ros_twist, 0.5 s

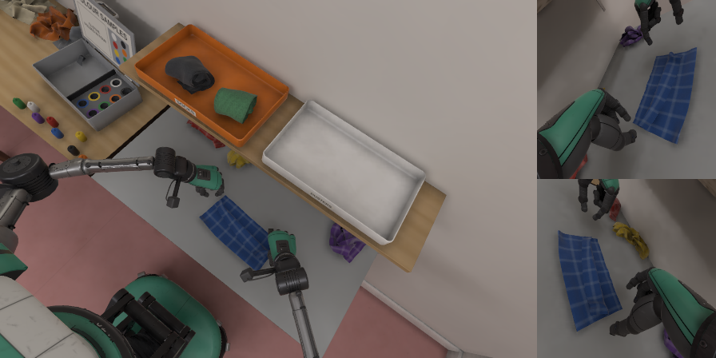R 510 -177 101, 1 2 -100, 78 62 2, 49, tips 15 3 126, 15 90 126, 6 44 74, -10 40 66, -21 39 60. L 535 77 98, -1 -3 -100, -66 75 -1, 8, tips 15 -30 124, 15 -63 126, 7 -43 75, -10 -40 66, -21 -39 59. Base. Camera 322 -179 978, 38 15 -91, 58 -81 11

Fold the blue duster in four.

right_twist: {linear: {x: -0.018, y: 0.013, z: -0.019}, angular: {x: 0.09, y: 0.02, z: -0.42}}
right_gripper: {position: 0.025}
right_thumb: {thumb_x: 0.000, thumb_y: 0.029, thumb_z: 0.000}
right_index: {index_x: 0.000, index_y: -0.039, index_z: 0.000}
right_middle: {middle_x: 0.000, middle_y: 0.000, middle_z: 0.000}
right_ring: {ring_x: 0.000, ring_y: 0.000, ring_z: 0.000}
right_little: {little_x: 0.000, little_y: 0.000, little_z: 0.000}
left_twist: {linear: {x: -0.004, y: -0.007, z: -0.018}, angular: {x: -0.07, y: 0.04, z: 0.39}}
left_gripper: {position: 0.003}
left_thumb: {thumb_x: 0.000, thumb_y: -0.001, thumb_z: 0.000}
left_index: {index_x: 0.001, index_y: 0.005, index_z: 0.000}
left_middle: {middle_x: -0.002, middle_y: 0.000, middle_z: 0.000}
left_ring: {ring_x: 0.000, ring_y: 0.000, ring_z: 0.000}
left_little: {little_x: 0.000, little_y: 0.000, little_z: 0.000}
cmd_vel: {linear: {x: 0.000, y: 0.000}, angular: {z: 0.000}}
